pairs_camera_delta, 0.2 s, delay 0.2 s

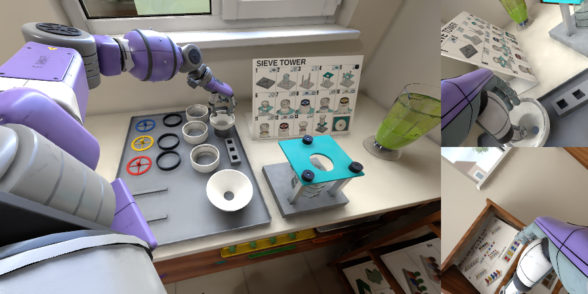R 331 434 147, 61 -57 55, 79 44 -42, 96, tips 15 -12 123, 21 106 124, 4 106 125, -13 107 122. L 6 -132 666, 0 69 72, -98 15 -15, 36, tips 15 -21 124, 24 -73 125, 6 -72 125, -10 -40 66. Base. Head 50 46. Camera 499, 0 -69 -72

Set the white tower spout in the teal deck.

R: position x=+0 y=+0 z=+0 thumb thumb_x=+0 thumb_y=+0 thumb_z=+0 index index_x=+0 index_y=+0 index_z=+0 middle middle_x=+0 middle_y=+0 middle_z=+0 ring ring_x=+0 ring_y=+0 ring_z=+0 | L: position x=+0 y=+0 z=+0 grip=+39 thumb thumb_x=-1 thumb_y=+27 thumb_z=+0 index index_x=-1 index_y=-30 index_z=-3 middle middle_x=+0 middle_y=-21 middle_z=-1 ring ring_x=-1 ring_y=-3 ring_z=+18 | base forward=+0 left=+0 turn_left=+0.0
